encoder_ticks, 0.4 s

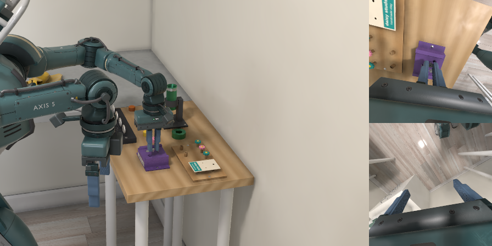R joints -21 124 36 104 123 -92 32, 394 -336 309, 0 0 -100, 0 100 0, 110. L joints 73 59 -80 104 80 -88 156, 448 288 61, 1 0 -100, -93 -36 -1, 11. Torso joints 356. Base. Camera 588 -1384 976, -2 90 -44, 100 5 4
1811,3459,2456,3236,3451,1005,2409,110,2882,2718,1137,3233,2961,1050,3822,11,356,0,0,2048

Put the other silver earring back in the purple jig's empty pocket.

1811,3459,2456,3237,3450,1005,2409,110,2865,2724,1130,3255,2945,1060,3839,7,356,0,0,2048
